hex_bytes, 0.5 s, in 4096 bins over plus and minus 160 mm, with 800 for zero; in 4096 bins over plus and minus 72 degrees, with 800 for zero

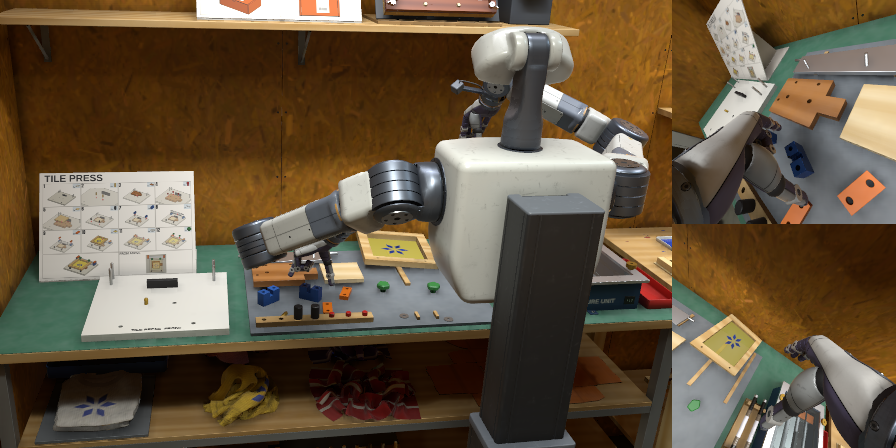R 376 463 1830, 0 100 0, -17 0 99, 96, tips 15 -12 123, 21 106 124, 4 106 125, -13 107 122, -28 104 102. L -37 797 1687, 0 100 0, 92 0 -39, 72, tips 15 12 123, 16 -106 124, 6 -44 74, -10 -40 66, -21 -39 59. Base. Camera 869, 1 36 93, 100 -4 0

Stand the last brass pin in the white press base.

8008008008008008000008008008008008008008008008008008008008008008008008008008008008003F180080080080080080080080080080080080080080080080DC57800
